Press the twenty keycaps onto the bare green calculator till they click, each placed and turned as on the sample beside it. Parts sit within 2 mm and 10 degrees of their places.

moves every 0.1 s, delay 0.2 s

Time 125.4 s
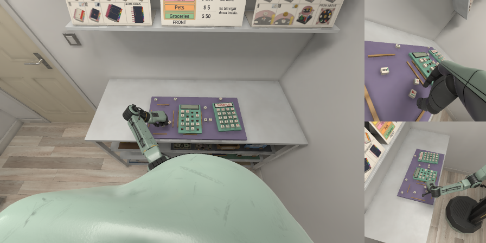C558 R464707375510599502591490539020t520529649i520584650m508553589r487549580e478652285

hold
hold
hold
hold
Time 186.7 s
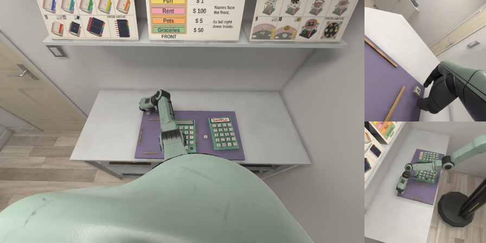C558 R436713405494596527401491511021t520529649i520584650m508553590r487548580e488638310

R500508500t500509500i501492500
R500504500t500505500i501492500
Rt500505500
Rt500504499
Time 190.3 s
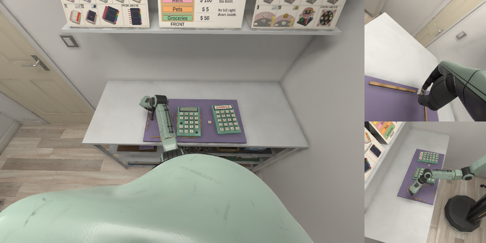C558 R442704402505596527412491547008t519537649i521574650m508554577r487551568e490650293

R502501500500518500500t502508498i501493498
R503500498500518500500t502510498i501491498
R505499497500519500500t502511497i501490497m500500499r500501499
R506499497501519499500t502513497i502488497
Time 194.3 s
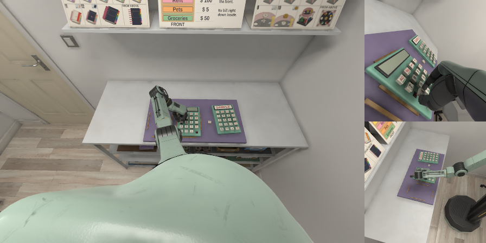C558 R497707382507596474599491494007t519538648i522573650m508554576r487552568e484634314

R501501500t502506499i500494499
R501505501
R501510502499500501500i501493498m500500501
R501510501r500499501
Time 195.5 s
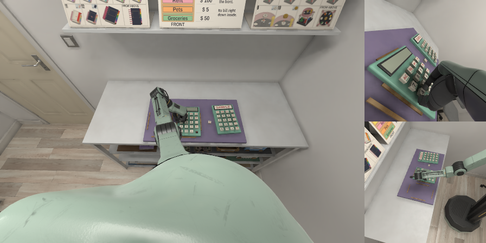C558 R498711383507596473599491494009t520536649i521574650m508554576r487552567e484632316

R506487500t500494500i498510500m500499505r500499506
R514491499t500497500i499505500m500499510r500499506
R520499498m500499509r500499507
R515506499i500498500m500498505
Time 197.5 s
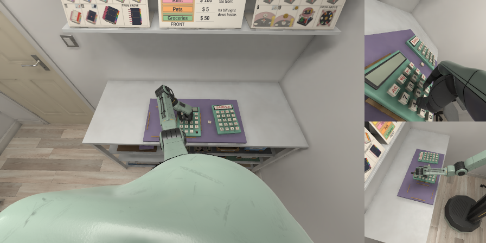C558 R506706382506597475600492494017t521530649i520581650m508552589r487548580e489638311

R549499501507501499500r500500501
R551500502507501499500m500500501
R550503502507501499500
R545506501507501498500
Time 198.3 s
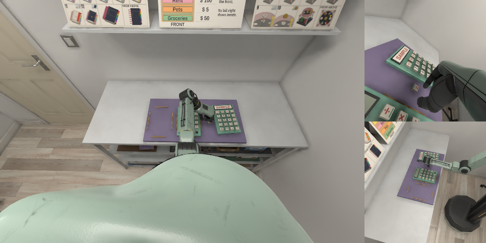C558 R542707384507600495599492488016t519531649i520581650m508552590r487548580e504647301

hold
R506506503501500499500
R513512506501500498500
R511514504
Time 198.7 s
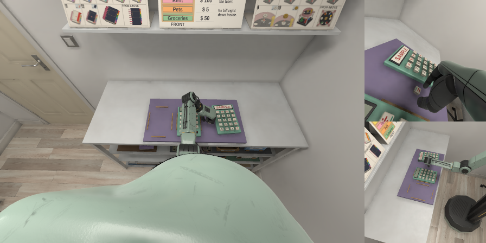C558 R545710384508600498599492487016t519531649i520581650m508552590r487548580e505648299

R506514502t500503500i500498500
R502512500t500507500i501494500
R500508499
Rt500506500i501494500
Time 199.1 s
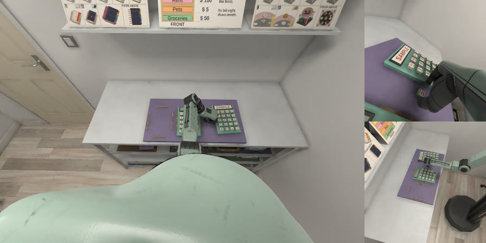C558 R549716386509600499599491486016t519532649i520580650m508552590r487548580e507646302

Rt500503499i500497499
R501503500t501508498i501492498m500500498r500500498
R501502500t501514496i502487496m500499496r500500496
R501498499t502517495i502486496
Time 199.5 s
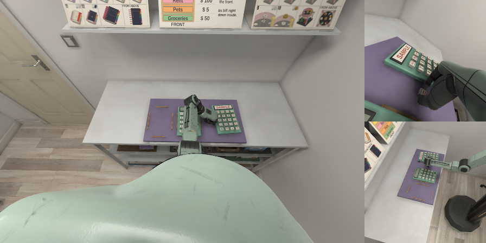C558 R549718386509600499599491486008t520536649i521575651m508552590r487548580e507646302

R500491499t502518495m500500496r500500496
R500479500i502486496m500500496r500500497
R500472500500498500500m500500496r500500497
R500475500500492500500t502516495m500500496r500501497
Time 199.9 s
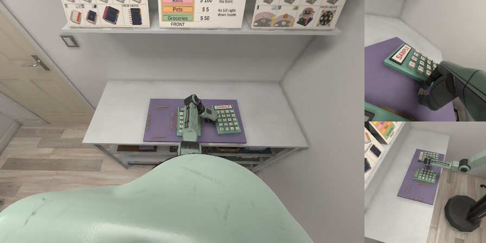C558 R549717386509600499599491486006t519538649i521573650m508552586r487548576e507647301

R499484499500485500500t502515496m500500496r500501497
R499493498500481500500t502514496i502487496m500500496r500501497
R499497498500481500500t502513496m500500496r500501497
R498499498500481500500i501488496m500501497r500501497
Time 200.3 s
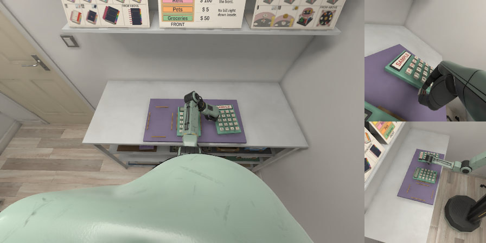C558 R549706386509600501600491499006t519538649i521574650m508552581r487549572e507650296

R498500497500481500500t502512496
R498500496500481500500m500502499r500502499
R497499497501481500500t502514496i502487496m500501499
R496499496501482500500t502515496i502486496
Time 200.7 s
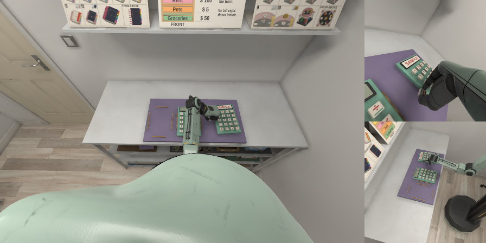C558 R548705385509600502596491528006t519538648i521574650m508553577r487550568e507655285

R495500495500482500500t502516496
R495500495500481500500
R495500495501481500500i502485495
R494499494501481500500
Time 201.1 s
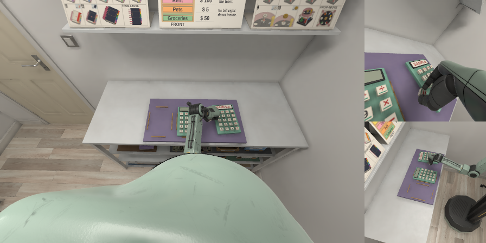C558 R546705383508600505584491554007t519538648i521574650m508554576r487552568e507659276

R494499494500481500500t502514496i502486496
R494500494500482501500
R493500494500482501500
R493500493500481500500t502513496i502488496
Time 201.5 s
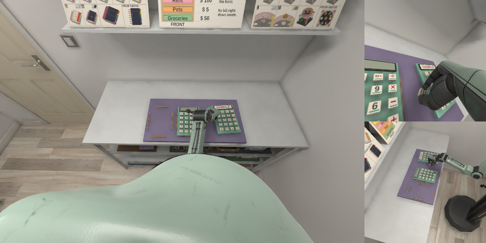C558 R544705381507600507567490574007t519538649i521574650m508554576r487552568e507661267

R493499493501481500500t502512497
R493500493501481501500i502489496
R492500493500481501500i502488497
R493500493500481500500t502514496i502487496
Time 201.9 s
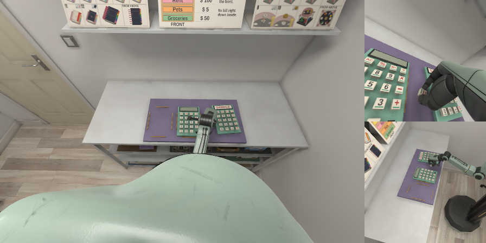C558 R540704378504600509540490591007t519538649i521574650m508554576r487552568e508662261

R493500493500481500500t502515496i502486496
R493500493499482501500
R493500493499482501500t502514496i502487496
R493501494500481501500
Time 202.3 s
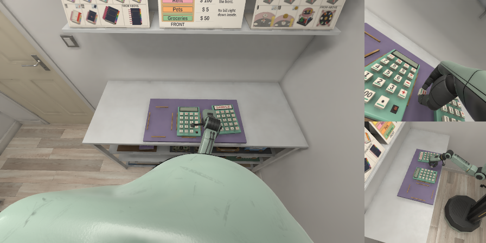C558 R537704375501599510511490599007t519538649i521574650m508554576r487552568e508663259

R493501494500481501500
R493500494500481500500t502513496
R493500494500481500500i502488496
R494501493499481500500
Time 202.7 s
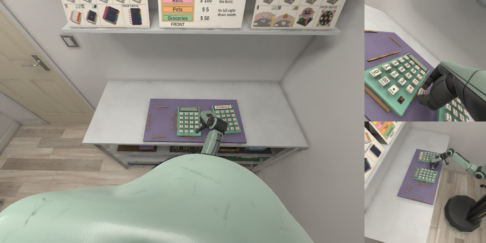C558 R533705372498600510483490598007t519538649i521574650m508554576r487552568e510662260

R493501493499481501500i502487496
R493501494499481501500t502514496i502486496
R494500495500482500500t502515496
R494500495500482500500i502485495
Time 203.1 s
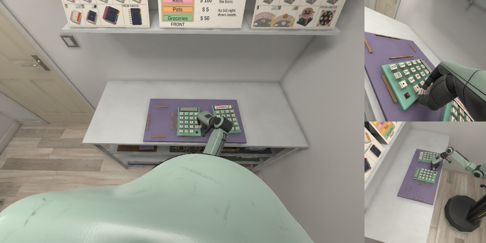C558 R531705370496600509458491590007t520538649i522574650m508554576r487552568e512662263

R495500495499481500500
R495501496499481501500
R496501497499481501500
R496501497499481500500
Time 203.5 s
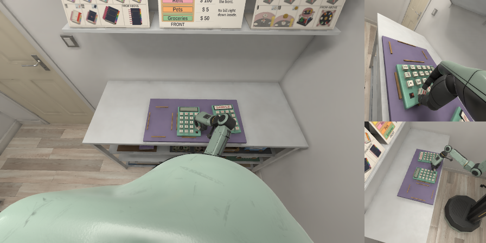C558 R527705367494600507431491572007t520538649i521573650m508554576r487552568e516660269

R496500497499482500500
R497500497499482500500
R498501498500481500500
R498503499500481500500
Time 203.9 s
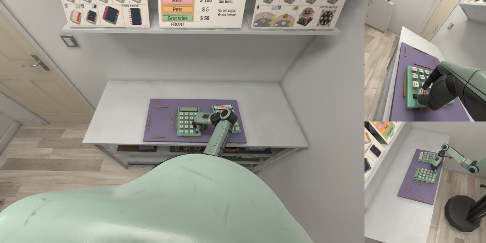C558 R525705365492600505414491550007t520538649i521573650m508554576r487552568e519658276

R498505500499481500500
R499505500499481500500
R500504500500483500500
R500502500500490500500
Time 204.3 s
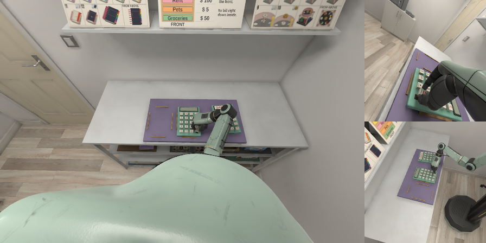C558 R524707364491600502403491522007t520538649i521573650m508554576r487552568e522654285

hold
hold
hold
hold
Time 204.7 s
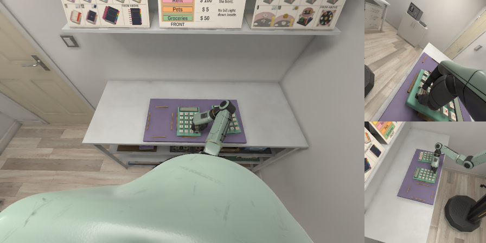C558 R524708364491600501401491506007t520538649i521573650m508554576r487552568e524651290

R500504499499499500500
R500508499
R500509500
R500507500t501511497i501489497
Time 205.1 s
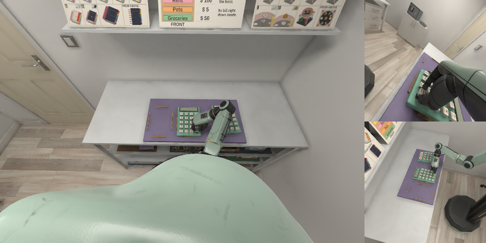C558 R524708364491600500401491506007t520538649i521573650m508554576r487552568e524651290

R501503500t500504499i500496499
Rt500500499i500501500
Rt500499500i500501500
R500500500i500501500
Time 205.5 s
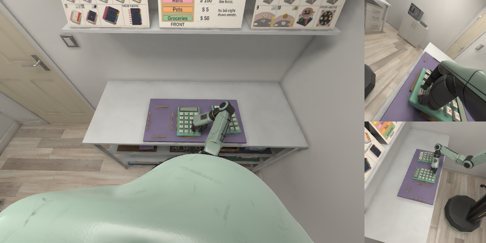C558 R524711364491600500401491505007t519537649i521573650m508554576r487552568e524651291

R501499500t501500500i500502500
R501497500t501498500i500504500
R499491500t500494500i499509500m500499503r500498503
R495487500m500500505r500499506
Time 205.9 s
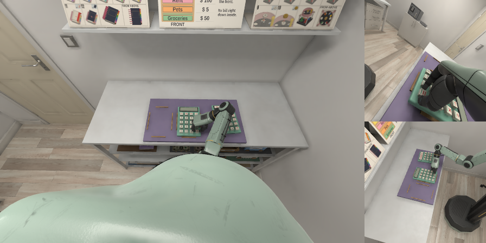C558 R525711364491600500401491505010t519535649i521574650m508554576r487552568e524651290

R486491502i499505500m500500507r500499506
R479499504m500500507r500499507
R485507503m500501505r500498505
R494509501m500500503r500498505
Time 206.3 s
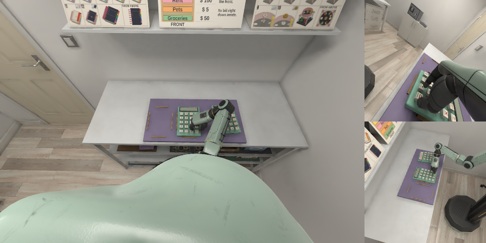C558 R523707364491600500401491505019t519530649i520583650m508553579r487551572e523651290

R498502500501500500500m500500503
R497499499t500501500m500500503
R497503500
R498507501m500500502
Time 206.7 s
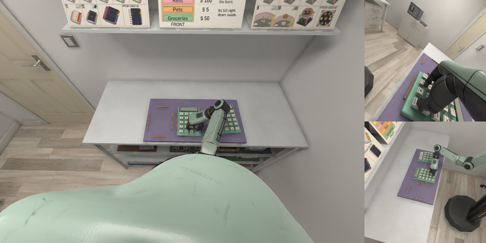C558 R518709365492600500400492505021t519529649i520583650m508553586r487548579e521652290

R499508500
hold
Rm500499501
hold
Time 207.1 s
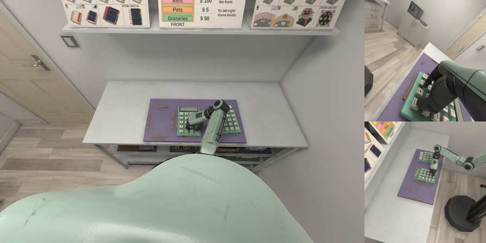C558 R517709366492600501400492505020t520529649i520583650m508553588r487548579e521652290

R499506500
R499499499t499500500
R500492500500501502500t498497500i499502500
R506489503500508501500t499494500i499506500
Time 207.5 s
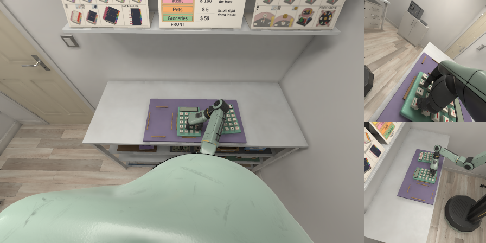C558 R517709366493600500400493505019t520530649i520583650m508552589r487548579e521652290

R514490505500515501500t500491500i499509500
R526491510500517501500t501489500i500510500
R538491515500518500500i500507500
R544489518500518500500
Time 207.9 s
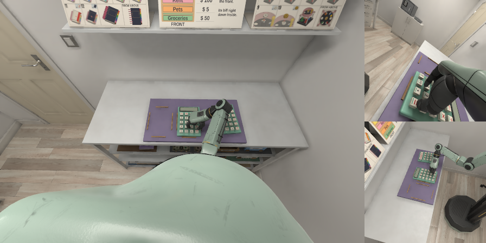C558 R520705367491600501402491517027t519524649i519589650m508552589r487548579e522653287

R545488519500518500500
R545487518500518500500
R544486518501518499500
R544486518501518499500
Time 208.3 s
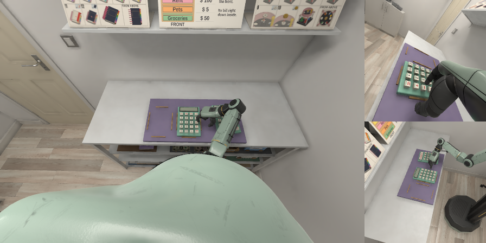C558 R536701373491600503409491540038t520517649i519595650m508552589r487548579e529649290

R545487518500518499500
R545487519500519499500
R545487519501519499500
R543487518501518499500
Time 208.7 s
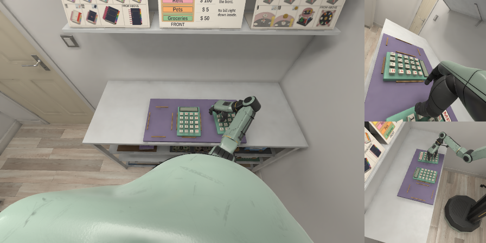C558 R558694382492600505426491566038t520516649i519595650m508552589r487548579e538644294

R540487517500518499500
R529490513500518499500
R517495508501517499500
R507498503501510499500
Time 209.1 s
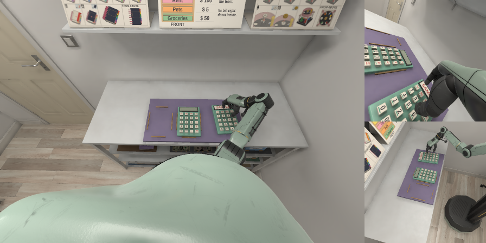C558 R577689390494600507447491584038t520516649i519595650m508552589r487548579e547638297

hold
R499500500
R499501501500500499500
hold
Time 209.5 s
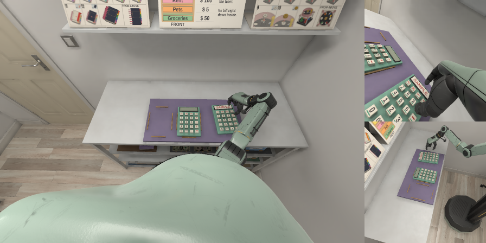C558 R583687392495600508461491592038t520516649i519595650m508552589r487548579e547639296

hold
hold
hold
hold
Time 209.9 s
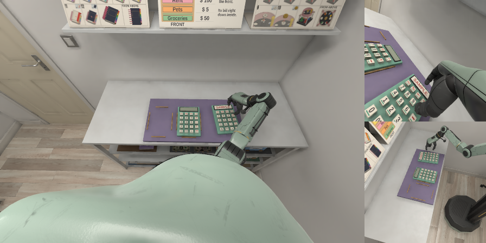C558 R582687392496600508461491592038t520516649i519595650m508552589r487548579e546639296

hold
hold
hold
hold
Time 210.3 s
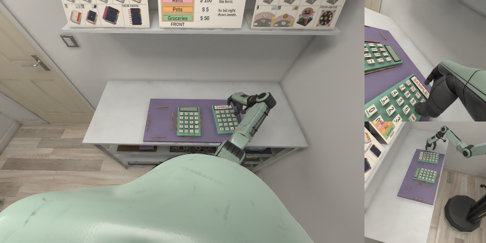C558 R582687392496600508461491592038t520516649i519595650m508552589r487548579e546639296

hold
hold
hold
hold
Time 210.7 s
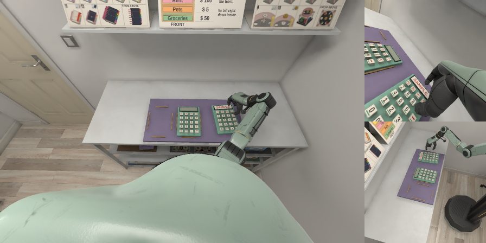C558 R582687392496600508461491592038t520516649i519595650m508552589r487548579e546639296

done
